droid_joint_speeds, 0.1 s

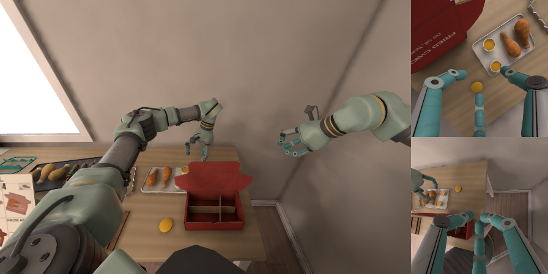R joints 95 26 -80 87 -110 79 -50, 606 -6 329, 28 50 -82, 8 -86 -50, 11, tips 0 -21 147, 9 5 147, -8 5 147. L joints 88 40 -89 75 -141 134 102, 535 333 190, -23 15 -96, -42 88 24, 64, tips 0 51 147, 30 -17 147, -30 -17 147. Torso joints 459. Base. Head 30 35. Camera 104 45 662, 71 41 -58, 50 -87 0

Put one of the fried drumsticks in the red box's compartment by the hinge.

[0.00, 0.00, 0.00, 0.00, 0.00, 0.00, 0.00, 0.93, 0.000, 0.000, 0.000, 0.000, 0.000, 0.000, 0.000, 0.000, 0.000, -0.11, 0.39, 0.01, 0.21, 0.00, -0.16, -0.09, 0.58, 0.000, -0.013, 0.000, 0.000, 0.000, 0.000, 0.000, 0.000, 0.000, 0.000, 0.000, 0.000, 0.00, 0.00, 0.00]
